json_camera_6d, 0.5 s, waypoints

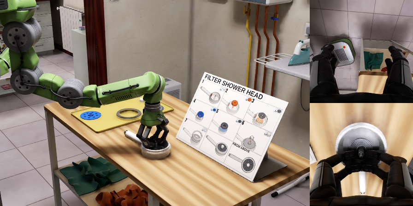R -9 161 1656, 0 93 38, -78 24 -58, 19, tips 18 -17 131, 18 18 131, -18 9 127, -18 -8 127. L -648 -93 2202, 0 93 38, 78 -24 58, 126, tips 18 74 147, 18 -74 147, -18 -74 147, -18 74 147. Base. Camera 806, 0 -93 -38
{"right": {"position": [-0.009, 0.161, 1.656], "rotation": [0.626, 0.293, -0.722, -0.779, 0.236, -0.580], "gripper": 0.019, "thumb": [0.018, -0.017, 0.131], "index": [0.018, 0.018, 0.131], "middle": [-0.018, 0.009, 0.127], "ring": [-0.018, -0.008, 0.127]}, "left": {"position": [-0.648, -0.093, 2.202], "rotation": [-0.625, -0.293, 0.724, 0.781, -0.237, 0.578], "gripper": 0.126, "thumb": [0.018, 0.074, 0.147], "index": [0.018, -0.074, 0.147], "middle": [-0.018, -0.074, 0.147], "ring": [-0.018, 0.074, 0.147]}, "base": [0.000, 0.000, 0.000]}

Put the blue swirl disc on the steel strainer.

{"right": {"position": [-0.009, 0.161, 1.656], "rotation": [0.627, 0.293, -0.722, -0.779, 0.236, -0.580], "gripper": 0.028, "thumb": [0.018, -0.022, 0.131], "index": [0.018, 0.022, 0.131], "middle": [-0.018, 0.021, 0.130], "ring": [-0.018, -0.022, 0.130]}, "left": {"position": [-0.648, -0.093, 2.202], "rotation": [-0.625, -0.292, 0.724, 0.781, -0.237, 0.579], "gripper": 0.126, "thumb": [0.018, 0.074, 0.147], "index": [0.018, -0.074, 0.147], "middle": [-0.018, -0.074, 0.147], "ring": [-0.018, 0.074, 0.147]}, "base": [0.000, 0.000, 0.000]}
